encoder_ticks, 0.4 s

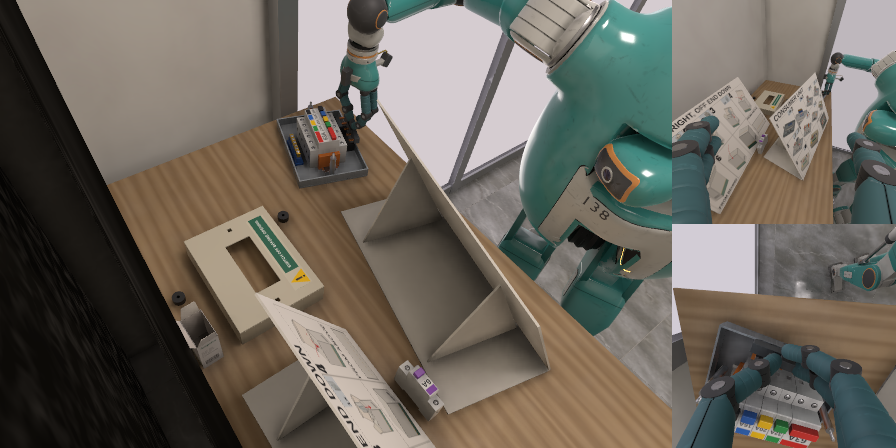R joints -50 47 57 131 77 -95 -84, 79 -536 67, 2 0 -100, 24 97 1, 4, tips 0 -11 146, 12 6 144, -12 15 147. L joints 69 49 -5 93 -60 91 -124, 452 117 413, -9 -91 -40, -100 10 0, 126, tips 0 75 145, 12 -74 147, -12 -74 147. Torso joints 470. Base. Camera 818 -150 739, -55 -30 -78, -55 83 7
1474,2578,2695,3541,2925,966,1088,4,0,-11,146,12,6,144,-12,15,147,2832,2611,1994,3105,1369,3083,641,126,0,75,145,12,-74,147,-12,-74,147,470,0,0,2048

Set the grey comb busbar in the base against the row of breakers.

1494,2593,2681,3497,2938,978,1045,0,0,-5,143,12,6,144,-12,5,143,2832,2611,1994,3105,1369,3083,641,126,0,75,145,12,-74,147,-12,-74,147,470,0,0,2048
